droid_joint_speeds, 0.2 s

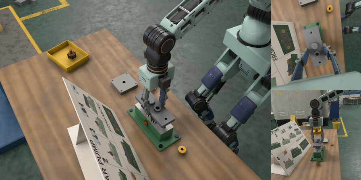R joints -18 43 -8 70 5 68 93, 621 138 128, 0 0 -100, -99 -13 0, 57. Torso joints 332. Camera 926 619 840, -29 -60 -75, -89 45 -1

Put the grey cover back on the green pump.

[0.01, 0.02, 0.00, 0.03, 0.00, -0.05, -0.01, 0.65, 0.000]
